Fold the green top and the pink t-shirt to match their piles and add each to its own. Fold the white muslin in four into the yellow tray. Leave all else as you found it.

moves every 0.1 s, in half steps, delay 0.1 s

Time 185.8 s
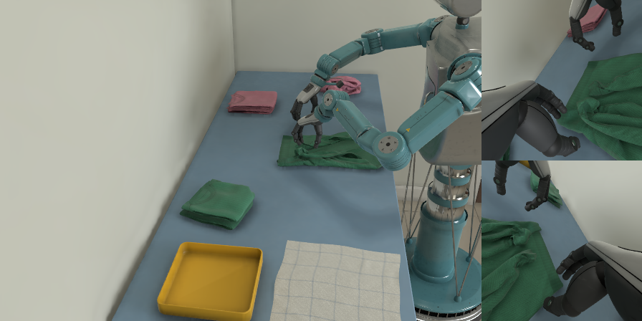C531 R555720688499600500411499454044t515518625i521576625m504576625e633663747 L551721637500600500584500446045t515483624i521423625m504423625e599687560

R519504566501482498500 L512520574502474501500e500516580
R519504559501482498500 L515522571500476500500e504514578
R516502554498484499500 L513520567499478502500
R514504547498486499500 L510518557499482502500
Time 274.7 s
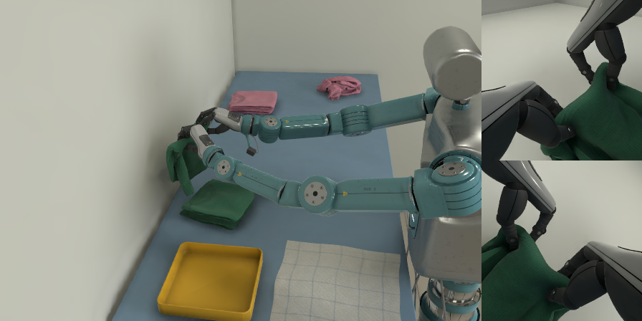C531 R456681594414543526453412490007t516529625i521550625m504550627e581682597 L444681572430543557519588456004t517467625i521448626m509449626e538677490

R507492498
hold
hold
hold
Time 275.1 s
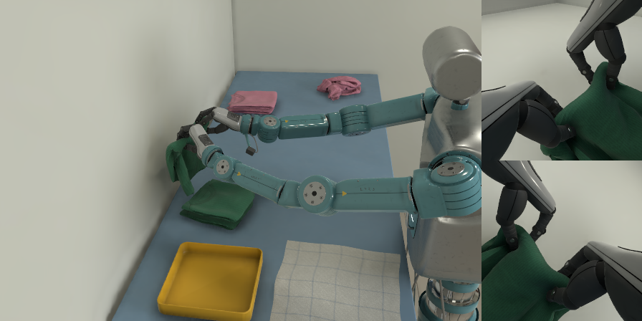C531 R457680594414543526453412490007t516529625i521550625m504550627e581681597 L445680572430543557518588456004t517467625i521448626m509449626e538677490

hold
hold
hold
hold
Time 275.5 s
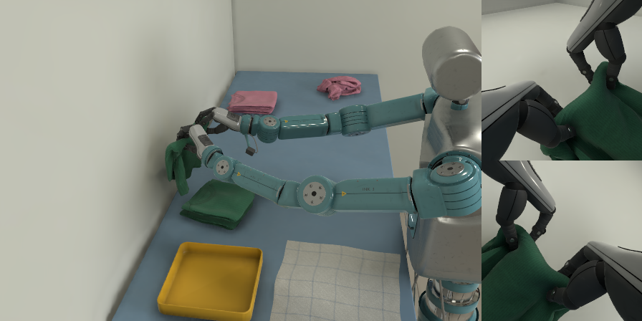C531 R457680594414543526453412490007t516529625i521550625m504550627e581681597 L445680572430543557518588456004t517467625i521448626m509449626e538677490

R500506500500500500500 L500506500
R499514502498500499500 L499514502500500497500
R499522502498500496500 L500522503498500496500
R500526503498500496500 L500526503497500495500
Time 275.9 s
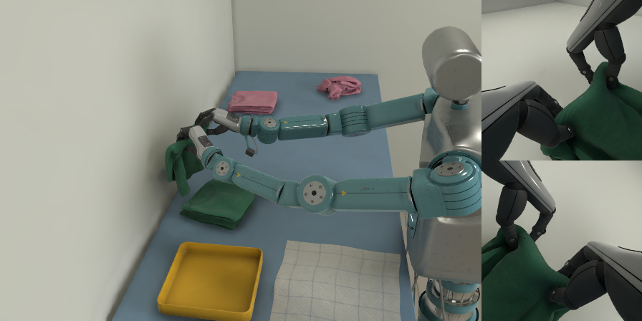C531 R456683594414545525452413491007t516529625i521550625m504550627e581682596 L445683572430544556520587456004t517467625i521448626m509449626e539677491

R506530499497500495500 L506530499497500495500
R512532494495500493500 L512530494498500493500
R520528491496500492500 L517530488496500492500
R526526487498500493500 L524526486495500493500
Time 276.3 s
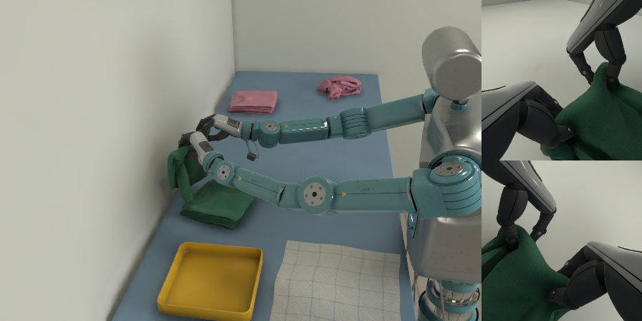C531 R459689593416549524448415493007t516528625i521550625m504550627e583685598 L447689571433549555524585453004t517467625i521448626m509449626e539682487

R527524486497500495500 L530526485497500495500
R528528484497500495500 L530526485498500496500
R530524485498500496500 L528524484498500496500
R530524485498500496500 L528524484498500496500
